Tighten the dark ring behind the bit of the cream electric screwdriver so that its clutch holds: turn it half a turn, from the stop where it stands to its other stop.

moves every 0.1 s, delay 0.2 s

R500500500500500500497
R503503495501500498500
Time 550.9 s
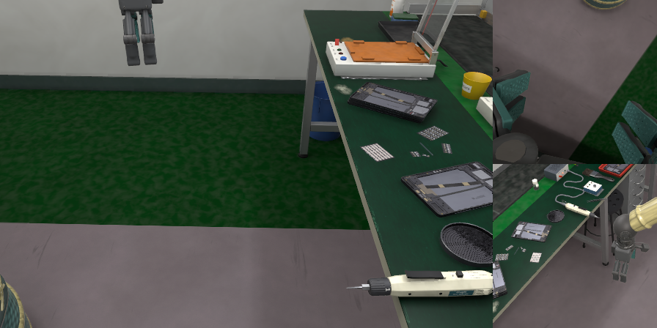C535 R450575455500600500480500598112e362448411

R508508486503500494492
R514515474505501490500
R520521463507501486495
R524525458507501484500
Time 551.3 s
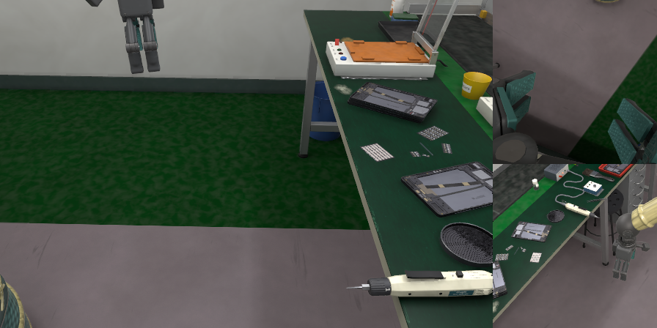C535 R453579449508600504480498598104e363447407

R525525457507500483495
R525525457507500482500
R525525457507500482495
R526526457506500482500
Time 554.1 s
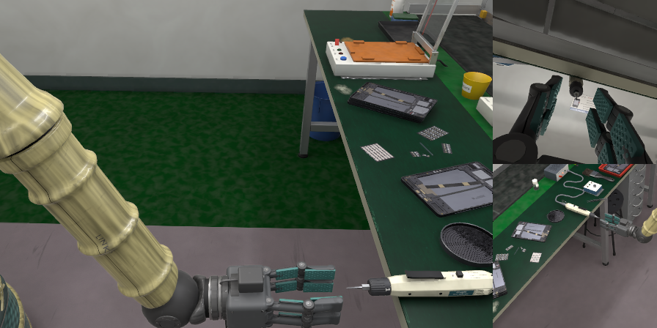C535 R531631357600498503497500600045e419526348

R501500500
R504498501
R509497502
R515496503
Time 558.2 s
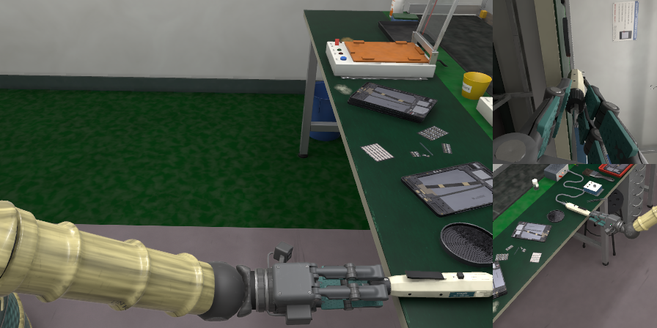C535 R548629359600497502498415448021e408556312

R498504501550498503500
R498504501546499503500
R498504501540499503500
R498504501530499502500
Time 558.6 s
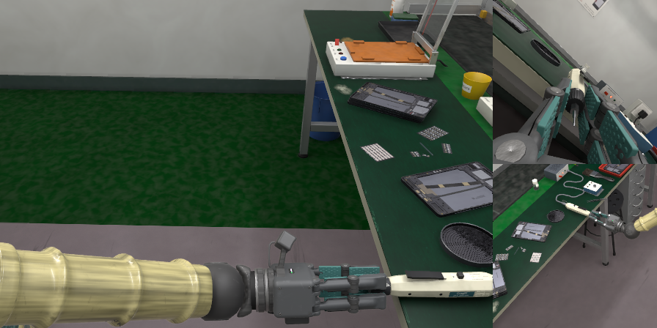C535 R548629359600497503501463407021e404563307

R498504501519499502500
R498504501510499502500
R498504502505500502500
hold
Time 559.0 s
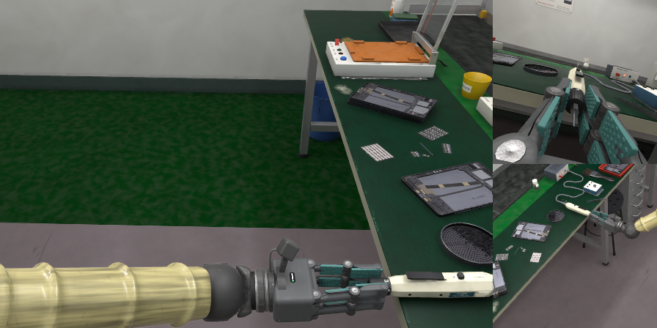C535 R548629358600497502503509400021e402569304

hold
R499502502
R499500501500499502534
hold
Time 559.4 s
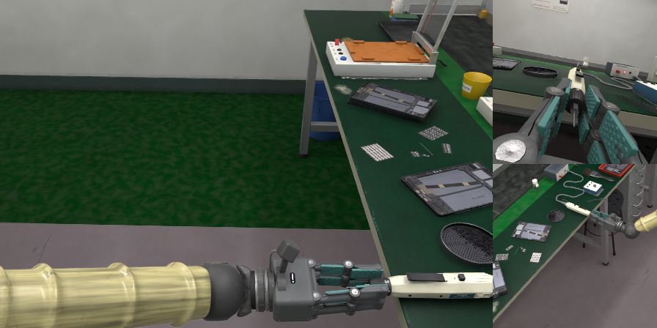C535 R548629358600497502502512401021e402569304

hold
R500498500500500500500
hold
hold
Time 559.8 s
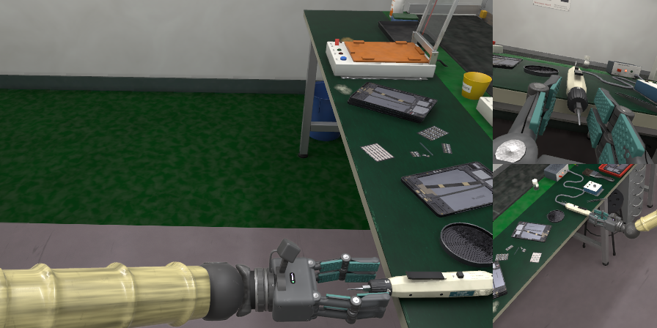C535 R548629359600498503503512401055e401569303

R499500501500500500505
R494500501
R487499500500500500515
R476499499
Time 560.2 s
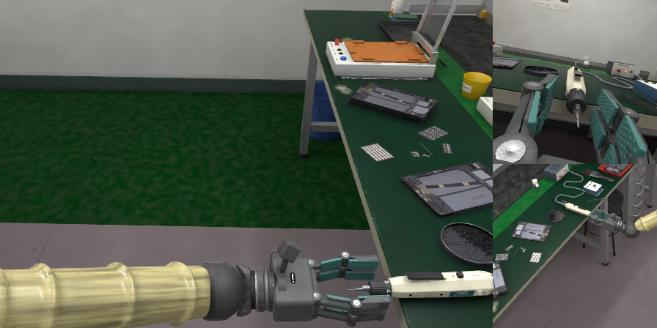C535 R548629358600498502503512401058e401569303

R466500499500500500513
R461500499
R462500499500500500506
R472500500
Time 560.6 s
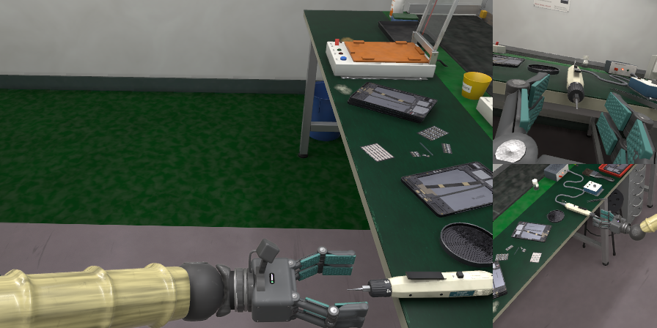C535 R536630358600498502502512401086e395567294

R483500500e491502490
R492500500e494503494
hold
hold
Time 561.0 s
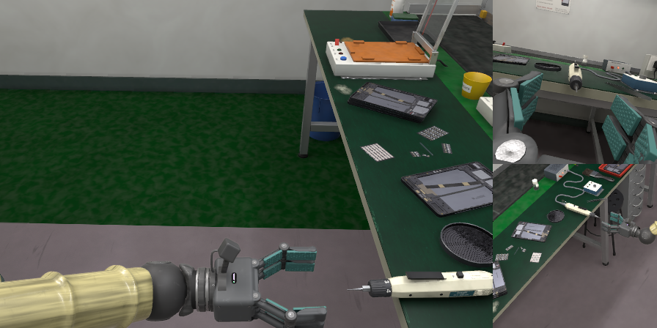C535 R525630358600499502502512401090e390567289

hold
hold
hold
hold
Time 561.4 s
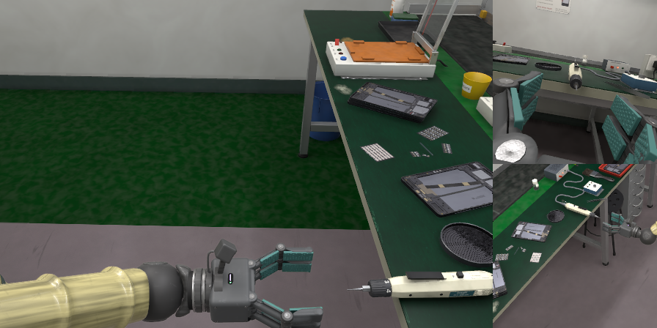C535 R525630358600498502502512401090e390567289

hold
hold
hold
hold
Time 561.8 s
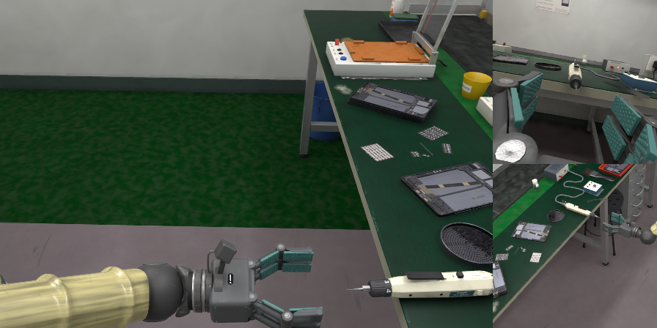C535 R525630358600498502502512401090e390567289

hold
hold
hold
hold
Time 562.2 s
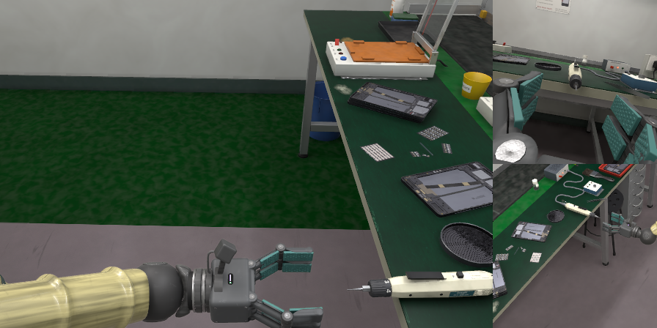C535 R525630358600498502502512401090e390567289

done
